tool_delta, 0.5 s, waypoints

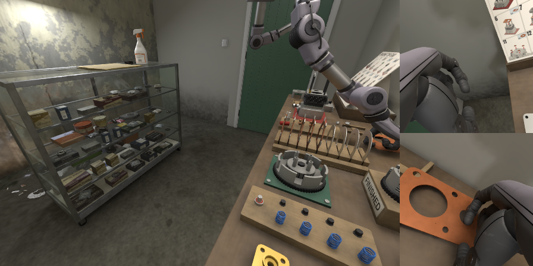R 697 344 545, 7 99 8, 83 -1 -56, 15, tips 15 25 109, 23 65 110, 5 43 74, -11 40 66, -27 38 59. L 792 22 1338, 0 100 0, -100 0 9, 10, tips 16 -29 108, 22 -64 110, 5 -44 74, -11 -40 66, -27 -38 59. Base. Camera 1143, 0 46 89, 100 -1 0

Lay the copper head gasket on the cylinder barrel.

R500500498501499500485t501504499i500494498m500500495r500500496l500500498 L500500500500500499501t500501500i500501499m500500500r500500499l500500500 B500500500
